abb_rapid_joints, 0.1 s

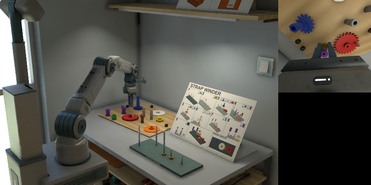R joints -30 55 1 56 -1 68 53, 642 339 67, 0 0 -100, -38 -93 0, 20. Torso joints 485. Base. Camera -578 -1307 793, 59 75 -30, 79 -62 -1
MoveAbsJ [-29.7,54.9,1.2,56.5,-1.3,68.4,53.0], vmax, fine, tool0;
g_MoveTo 19.7;
Set_torso [485.2];
Set_base [0.0,0.0,0.0];

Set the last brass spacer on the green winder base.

MoveAbsJ [-24.6,45.8,3.0,71.2,-2.6,63.1,50.1], vmax, fine, tool0;
g_MoveTo 14.9;
Set_base [0.1,0.0,0.0];
